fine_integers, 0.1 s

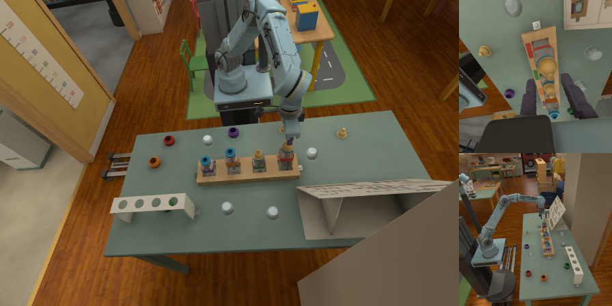R 617 198 210, 3 2 -100, 100 -1 3, 38. Base. Camera 1086 75 806, -56 -10 -82, 2 99 -13
61701,19841,21007,22215,22050,520,3763,0,0,0

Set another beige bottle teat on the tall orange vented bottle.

58583,20300,22708,22251,22086,408,3762,1,-2,-1
